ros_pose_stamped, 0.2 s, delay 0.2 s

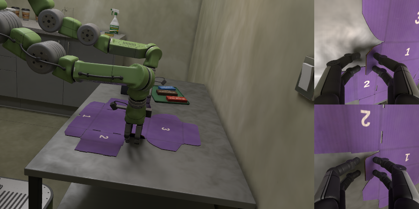R 632 -170 33, 0 29 -96, 1 96 29, 29, tips 18 -23 147, 18 23 146, -18 23 146, -18 -23 147. L 638 177 33, -1 -30 -95, -1 -95 30, 29, tips 18 23 147, 18 -22 146, -18 -22 146, -18 22 147. Base. Camera 693 -1094 496, 1 94 -34, 99 5 15
right_pose: {position: {x: 0.6322, y: -0.1703, z: 0.0326}, orientation: {x: -0.007, y: -0.989, z: -0.149, w: 0.002}}
right_gripper: {position: 0.0293}
right_thumb: {thumb_x: 0.0181, thumb_y: -0.0228, thumb_z: 0.1469}
right_index: {index_x: 0.0184, index_y: 0.0225, index_z: 0.1465}
right_middle: {middle_x: -0.0184, middle_y: 0.0225, middle_z: 0.1465}
right_ring: {ring_x: -0.0184, ring_y: -0.0234, ring_z: 0.1465}
left_pose: {position: {x: 0.6381, y: 0.1767, z: 0.0334}, orientation: {x: 0.988, y: -0.006, z: -0.006, w: 0.151}}
left_gripper: {position: 0.0295}
left_thumb: {thumb_x: 0.0184, thumb_y: 0.0231, thumb_z: 0.1467}
left_index: {index_x: 0.0184, index_y: -0.0224, index_z: 0.1461}
left_middle: {middle_x: -0.0184, middle_y: -0.0224, middle_z: 0.1461}
left_ring: {ring_x: -0.0184, ring_y: 0.0225, ring_z: 0.1465}
base: {forward: 0.0000, left: 0.0000, turn_left: 0.000}

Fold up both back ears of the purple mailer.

right_pose: {position: {x: 0.6321, y: -0.1252, z: 0.0528}, orientation: {x: -0.007, y: -0.989, z: -0.147, w: -0.001}}
right_index: {index_x: 0.0184, index_y: 0.0228, index_z: 0.1466}
right_middle: {middle_x: -0.0184, middle_y: 0.0228, middle_z: 0.1466}
right_ring: {ring_x: -0.0184, ring_y: -0.0233, ring_z: 0.1464}
left_pose: {position: {x: 0.6371, y: 0.1313, z: 0.0537}, orientation: {x: 0.989, y: -0.006, z: -0.002, w: 0.149}}
left_gripper: {position: 0.0293}
left_thumb: {thumb_x: 0.0184, thumb_y: 0.0226, thumb_z: 0.1468}
left_index: {index_x: 0.0184, index_y: -0.0228, index_z: 0.1462}
left_middle: {middle_x: -0.0184, middle_y: -0.0227, middle_z: 0.1462}
left_ring: {ring_x: -0.0184, ring_y: 0.0228, ring_z: 0.1466}
base: {forward: 0.0000, left: -0.0001, turn_left: 0.000}
